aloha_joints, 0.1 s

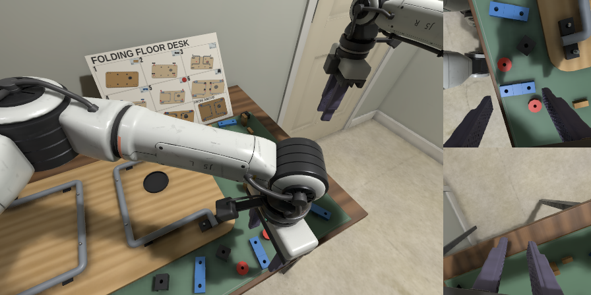R joints 97 44 -99 61 -83 89 -61, 579 -370 162, 0 0 -100, -98 21 0, 31. L joints 88 -10 -99 98 -93 81 30, 279 -119 80, 0 0 -100, 98 22 0, 78. Torso joints 373. Base. Camera 148 -11 540, 66 -10 -74, -14 -99 0
[1.539, -0.170, -1.730, 1.706, -1.622, 1.422, 0.529, 0.61, 1.700, 0.762, -1.733, 1.072, -1.453, 1.548, -1.059, 0.24, 0.373, 0.000, 0.000, 0.000]

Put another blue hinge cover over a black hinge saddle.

[1.505, -0.175, -1.771, 1.688, -1.657, 1.390, 0.525, 0.61, 1.700, 0.762, -1.734, 1.072, -1.453, 1.548, -1.059, 0.24, 0.373, 0.000, 0.000, 0.000]
